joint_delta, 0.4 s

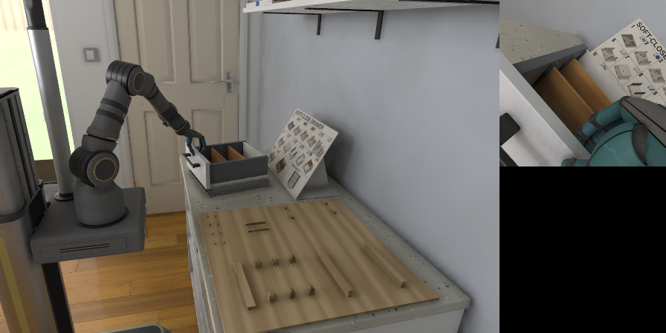R joints -38 25 23 104 -64 40 90, 380 382 138, 4 1 -100, 97 25 4, 11, tips 13 27 104, 18 50 105, 3 50 105. Torso joints 495. Base. Camera 250 -988 627, 23 90 -37, 97 -24 2

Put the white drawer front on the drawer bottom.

R499501499501498500502502t500499500i500502500m500502500
